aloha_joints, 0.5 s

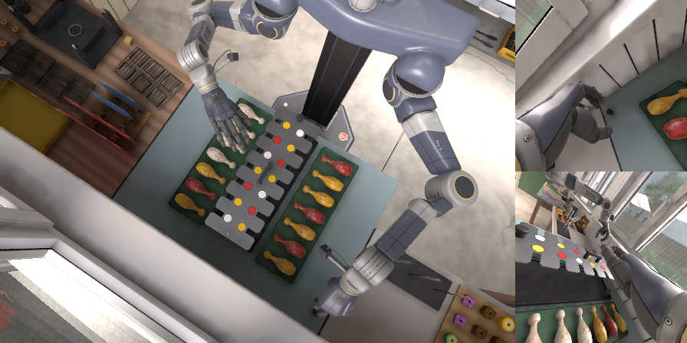R joints 82 62 -69 121 104 -65 -29, 398 -158 202, 22 38 -90, 45 78 44, 30, tips 55 104 74, 27 143 97, 4 153 102, -18 145 98, -40 122 85. L joints 45 89 -77 63 71 -66 18, 670 316 171, 0 0 -100, -100 1 0, 45, tips 14 -17 124, 24 -77 125, 6 -77 126, -10 -40 66, -21 -40 59. Torso joints 510. Base. Camera 648 85 1135, -18 -12 -98, -52 85 0
[0.784, 1.548, -1.338, 1.095, 1.248, -1.146, 0.311, 0.47, 0.014, -0.017, 0.124, 0.024, -0.077, 0.125, 0.006, -0.077, 0.126, -0.010, -0.040, 0.066, -0.021, -0.040, 0.059, 1.433, 1.076, -1.210, 2.105, 1.814, -1.133, -0.514, 0.31, 0.055, 0.104, 0.074, 0.027, 0.143, 0.097, 0.004, 0.153, 0.102, -0.018, 0.145, 0.098, -0.040, 0.122, 0.085, 0.510, 0.000, 0.000, 0.000]

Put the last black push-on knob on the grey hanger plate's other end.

[0.719, 1.459, -1.316, 0.838, 1.252, -1.037, 0.098, 0.46, 0.015, -0.017, 0.124, 0.024, -0.076, 0.125, 0.006, -0.076, 0.126, -0.010, -0.040, 0.066, -0.021, -0.040, 0.059, 1.433, 1.076, -1.210, 2.104, 1.815, -1.133, -0.515, 0.30, 0.056, 0.104, 0.074, 0.027, 0.143, 0.097, 0.004, 0.153, 0.102, -0.018, 0.145, 0.098, -0.040, 0.123, 0.085, 0.510, 0.000, 0.000, 0.000]
